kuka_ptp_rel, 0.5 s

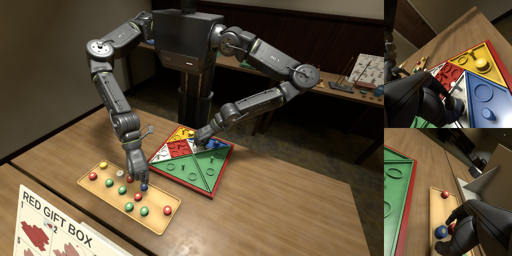R joints 80 3 -117 65 77 -26 22, 558 103 56, -1 0 -100, 60 80 -1, 22, tips 13 15 104, 13 63 106, 5 37 62, -9 34 55, -18 33 50. L joints -3 78 -42 131 54 -31 -10, 299 217 50, 0 0 -100, -50 86 0, 13, tips 13 -21 104, 13 -56 105, 6 -38 53, -8 -35 47, -19 -35 43. Torso joints 780. Base. Camera 834 388 594, -72 -30 -63, -43 90 7

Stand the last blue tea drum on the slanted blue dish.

R: PTP_REL {A1 -1.76, A2 -1.86, A3 1.42, A4 -5.14, A5 4.44, A6 -0.38, A7 -6.49}
R: GRIP(21.9)
L: PTP_REL {A1 0.02, A2 -0.01, A3 -0.01, A4 -0.03, A5 0.05, A6 0.00, A7 -0.04}
L: GRIP(0.0)
